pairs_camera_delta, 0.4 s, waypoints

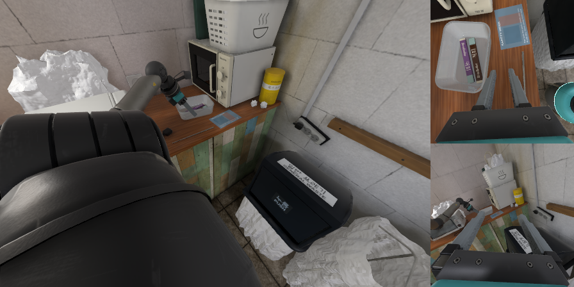R 362 71 187, -26 -65 71, 89 12 44, 80. L -107 -148 670, 39 38 84, 56 62 -55, 28. Camera 1281, 0 -69 -72

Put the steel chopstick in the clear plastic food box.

R: position x=+0 y=+0 z=+0 | L: position x=+11 y=+65 z=-26 rotation rx=-2.5 ry=+1.8 rz=+2.9
